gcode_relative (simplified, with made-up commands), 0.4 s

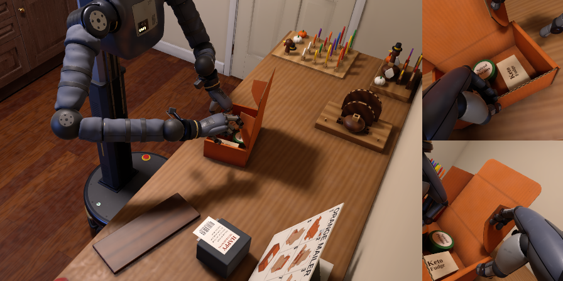R 544 -118 139, 39 51 -77, 46 61 64, 75, tips 15 2 124, 25 92 125, 6 91 125, -10 40 66, -21 39 60. L 446 -21 64, -9 -23 -97, -97 -19 13, 0, tips 15 -39 124, 21 -50 125, 5 -51 123, -12 -51 121, -28 -50 109. Base. Camera 999 -1115 1118, -34 65 -68, 86 51 6

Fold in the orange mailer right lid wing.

T1 G91 G1 X-19.9 Y-12.4 Z3.7 A0.0 B0.0 C0.0 S75.2
T1 M100 (index) -1.3 -0.8 0.4
T2 G91 G1 X0.0 Y0.0 Z2.6 A0.0 B0.0 C0.0 S0.4
